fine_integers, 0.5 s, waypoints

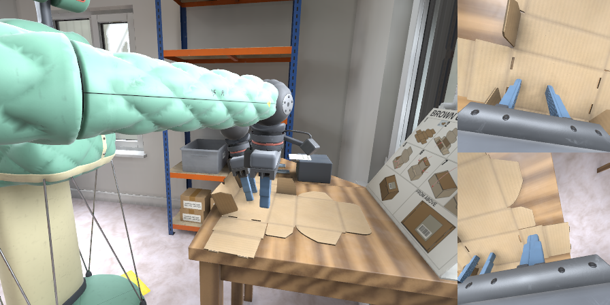R 757 -163 880, 0 5 -100, -4 -100 -5, 0. L 699 25 817, 27 -1 -96, -3 -100 0, 50. Base. Camera 802 -663 1110, -24 94 -24, 97 25 1
75696,-16286,88008,-30952,678,47,0,69889,2495,81684,31075,-545,4266,4981,0,0,0

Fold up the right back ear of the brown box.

78118,-17942,83972,-31322,673,8,72,69817,2469,80847,31099,-558,4195,4988,0,-3,4
